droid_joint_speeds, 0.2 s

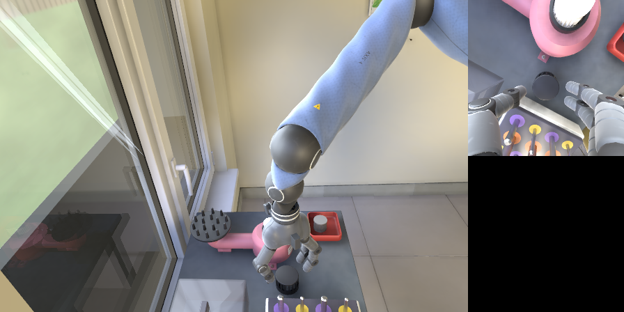R joints -51 134 39 114 -62 15 -57, 694 -365 849, 0 0 -100, -89 -46 0, 73, tips 0 -49 176, 15 47 178, -15 47 178. Torso joints 554. Base. Camera 702 138 1510, 14 -83 -54, -99 -10 -11

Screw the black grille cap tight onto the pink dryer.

[-0.11, 0.02, -0.04, -0.02, 0.10, -0.09, 0.00, 0.58, 0.000, 0.006, 0.000, 0.000, -0.001, 0.000, 0.000, -0.001, 0.000, 0.000, 0.000, 0.000, 0.00]
